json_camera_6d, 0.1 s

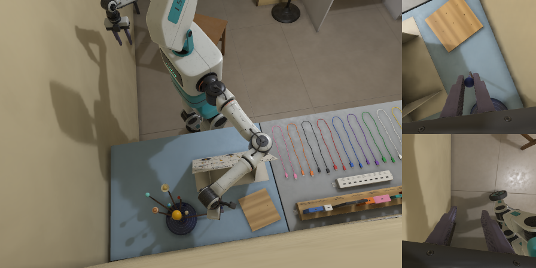R -459 -557 1472, 5 41 91, 100 -7 -3, 52. L 94 343 1124, 26 41 87, -11 91 -40, 19. Base. Camera 1395, -5 -41 -91
{"right": {"position": [-0.459, -0.557, 1.472], "rotation": [-0.050, -0.911, 0.408, 0.997, -0.067, -0.025], "gripper": 0.052}, "left": {"position": [0.094, 0.343, 1.124], "rotation": [0.959, -0.007, -0.282, -0.109, 0.912, -0.395], "gripper": 0.019}, "base": [0.000, 0.000, 0.000]}

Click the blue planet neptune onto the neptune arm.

{"right": {"position": [-0.460, -0.558, 1.472], "rotation": [-0.050, -0.911, 0.409, 0.997, -0.066, -0.026], "gripper": 0.052}, "left": {"position": [0.097, 0.348, 1.135], "rotation": [0.962, -0.025, -0.271, -0.089, 0.912, -0.400], "gripper": 0.000}, "base": [0.000, 0.000, 0.000]}
